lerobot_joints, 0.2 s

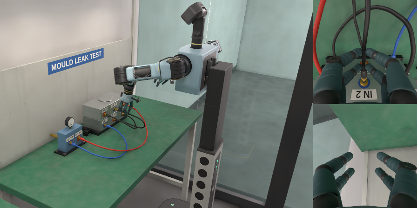R joints 90 91 -122 124 27 -49 -13, 456 -421 206, 60 -22 -77, 28 96 -5, 45, tips 19 -31 131, 19 31 131, -19 30 131, -19 -31 131. L joints 78 23 -107 92 67 -66 -14, 467 55 132, 15 0 -99, 3 100 0, 5, tips 19 8 132, 19 -12 132, -19 -13 131, -19 8 132. Torso joints 903. Base. Camera -483 1637 948, 39 -84 -38, -90 -44 7
{"right_j1.pos": 90.3, "right_j2.pos": 91.5, "right_j3.pos": -121.6, "right_j4.pos": 123.6, "right_j5.pos": 26.6, "right_j6.pos": -49.3, "right_j7.pos": -12.8, "right_grip.pos": 40, "right_thumb_x.pos": 18.7, "right_thumb_y.pos": -30.5, "right_thumb_z.pos": 130.8, "right_index_x.pos": 18.6, "right_index_y.pos": 30.8, "right_index_z.pos": 130.6, "right_middle_x.pos": -18.6, "right_middle_y.pos": 30.0, "right_middle_z.pos": 130.8, "right_ring_x.pos": -18.6, "right_ring_y.pos": -30.5, "right_ring_z.pos": 130.7, "left_j1.pos": 77.5, "left_j2.pos": 22.9, "left_j3.pos": -107.3, "left_j4.pos": 92.3, "left_j5.pos": 67.4, "left_j6.pos": -66.5, "left_j7.pos": -14.5, "left_grip.pos": 4, "left_thumb_x.pos": 18.7, "left_thumb_y.pos": 8.4, "left_thumb_z.pos": 131.8, "left_index_x.pos": 18.6, "left_index_y.pos": -12.4, "left_index_z.pos": 131.9, "left_middle_x.pos": -18.6, "left_middle_y.pos": -12.7, "left_middle_z.pos": 130.7, "left_ring_x.pos": -18.6, "left_ring_y.pos": 7.8, "left_ring_z.pos": 132.0, "t1.pos": 903.1, "forward.pos": 0.0, "left.pos": 0.0, "turn_left.pos": 0.0}

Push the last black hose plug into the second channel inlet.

{"right_j1.pos": 90.3, "right_j2.pos": 91.5, "right_j3.pos": -121.6, "right_j4.pos": 123.6, "right_j5.pos": 26.6, "right_j6.pos": -49.3, "right_j7.pos": -12.8, "right_grip.pos": 40, "right_thumb_x.pos": 18.7, "right_thumb_y.pos": -30.6, "right_thumb_z.pos": 130.7, "right_index_x.pos": 18.6, "right_index_y.pos": 31.1, "right_index_z.pos": 130.6, "right_middle_x.pos": -18.6, "right_middle_y.pos": 29.9, "right_middle_z.pos": 130.9, "right_ring_x.pos": -18.6, "right_ring_y.pos": -31.0, "right_ring_z.pos": 130.6, "left_j1.pos": 77.4, "left_j2.pos": 22.2, "left_j3.pos": -107.0, "left_j4.pos": 90.2, "left_j5.pos": 67.6, "left_j6.pos": -66.0, "left_j7.pos": -15.8, "left_grip.pos": 0, "left_thumb_x.pos": 18.7, "left_thumb_y.pos": -27.2, "left_thumb_z.pos": 105.1, "left_index_x.pos": 18.6, "left_index_y.pos": 36.3, "left_index_z.pos": 88.0, "left_middle_x.pos": -18.6, "left_middle_y.pos": 32.4, "left_middle_z.pos": 91.9, "left_ring_x.pos": -18.6, "left_ring_y.pos": -37.0, "left_ring_z.pos": 88.4, "t1.pos": 903.1, "forward.pos": 0.1, "left.pos": -0.1, "turn_left.pos": 0.0}
